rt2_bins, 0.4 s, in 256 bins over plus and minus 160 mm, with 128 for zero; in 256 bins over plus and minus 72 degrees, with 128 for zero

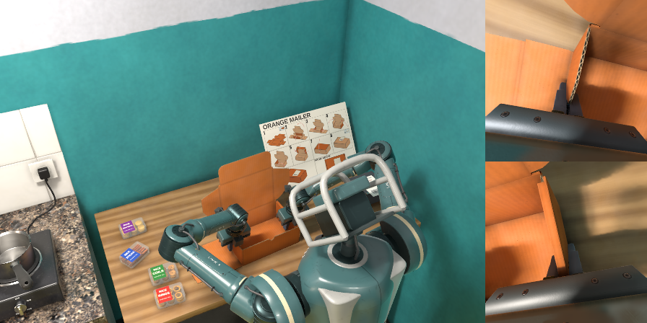R 478 -140 21, 32 -2 -95, -4 -100 1, 10. L 501 93 17, 28 -1 -96, -4 -100 0, 2. Base. Camera -564 627 1252, 71 -40 -58, -51 -86 -3

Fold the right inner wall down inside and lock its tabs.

0 128 128 130 128 128 128 238 128 128 128 128 128 128 219 128 128 128
